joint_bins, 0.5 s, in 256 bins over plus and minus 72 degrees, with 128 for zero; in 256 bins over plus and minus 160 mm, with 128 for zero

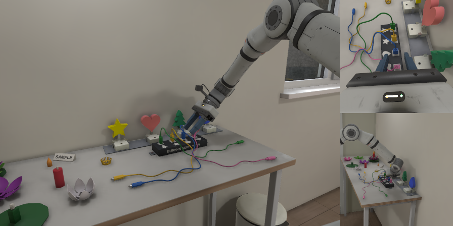R joints 3 53 76 -130 -67 53, 703 124 67, -4 70 -71, 99 10 5, 44. Torso joints 454. Camera -40 432 339, 93 -28 -25, -29 -96 -2

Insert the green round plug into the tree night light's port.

131 95 169 154 175 91 102 128
